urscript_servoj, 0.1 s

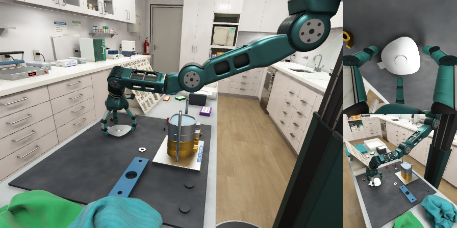R joints -11 57 36 -34 -72 -118, 687 53 912, 0 0 -100, -69 72 0, 110, tips 0 -63 153, 55 32 152, -55 32 152. Torso joints 686. Base. Camera 253 690 1287, 27 -89 -38, -95 -31 5
servoj([-0.1844, 0.9971, 0.6236, -0.6017, -1.2553, -2.0657])
rq_move(65)
set_thumb([0.000, -0.063, 0.153])
set_index([0.055, 0.032, 0.152])
set_middle([-0.055, 0.032, 0.152])
set_torso([0.686])
set_base([0.000, 0.000, 0.0000])

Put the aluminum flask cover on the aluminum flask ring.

servoj([-0.1871, 1.0100, 0.5571, -0.6150, -1.2130, -2.0284])
rq_move(77)
set_thumb([0.000, -0.059, 0.153])
set_index([0.051, 0.029, 0.152])
set_middle([-0.051, 0.029, 0.152])
set_base([0.000, 0.000, -0.0004])
